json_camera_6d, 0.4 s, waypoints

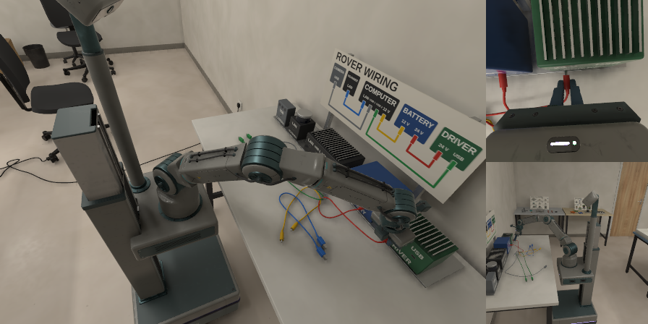R 454 242 780, 31 60 74, 38 64 -67, 11. Base. Camera 1540, 4 -74 -67
{"arm": {"position": [0.454, 0.242, 0.780], "rotation": [0.872, -0.489, 0.027, 0.377, 0.636, -0.673], "gripper": 0.011}, "base": [0.000, 0.000, 0.000]}

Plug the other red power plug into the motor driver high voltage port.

{"arm": {"position": [0.471, 0.238, 0.784], "rotation": [0.871, -0.491, 0.025, 0.377, 0.634, -0.676], "gripper": 0.000}, "base": [0.000, 0.000, -0.001]}
